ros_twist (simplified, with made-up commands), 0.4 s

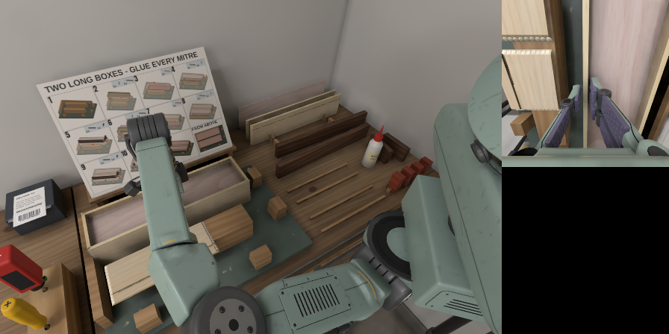R 712 -49 114, 0 0 -100, 71 -71 0, 15. Base. Camera 414 300 693, 19 -67 -71, -96 -27 -1

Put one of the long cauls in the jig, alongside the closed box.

twist: {linear: {x: -0.019, y: -0.023, z: 0.107}, angular: {x: 0.00, y: -0.01, z: -0.16}}
gripper: {position: 0.034}
cmd_vel: {linear: {x: 0.000, y: 0.000}, angular: {z: 0.000}}
